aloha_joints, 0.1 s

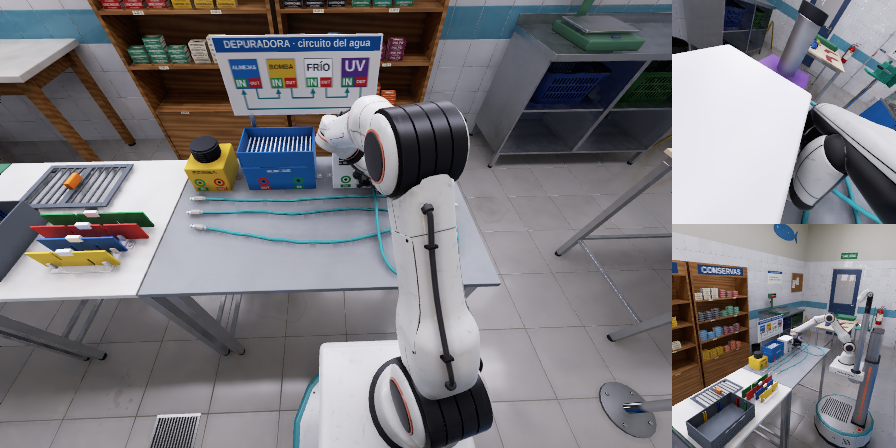R joints -13 33 92 -65 75 107, 691 3 32, 15 0 -99, 2 -100 1, 2, tips 24 49 154, 26 82 156, 9 64 90, -14 61 80, -31 59 73. Torso joints 478. Base. Head -2 52. Camera 17 154 688, 61 -2 -79, -3 -100 0
[-0.235, 0.578, 1.611, -1.127, 1.304, 1.876, 0.02, 0.024, 0.049, 0.154, 0.026, 0.082, 0.156, 0.009, 0.064, 0.090, -0.014, 0.061, 0.080, -0.031, 0.059, 0.073, 0.478, 0.000, 0.000, 0.000, -0.035, 0.907]

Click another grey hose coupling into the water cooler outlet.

[-0.251, 0.522, 1.729, -1.200, 1.174, 2.113, 0.00, 0.028, 0.072, 0.142, 0.031, 0.059, 0.142, 0.009, 0.064, 0.089, -0.015, 0.062, 0.080, -0.030, 0.059, 0.072, 0.478, 0.000, 0.000, 0.000, -0.033, 0.908]
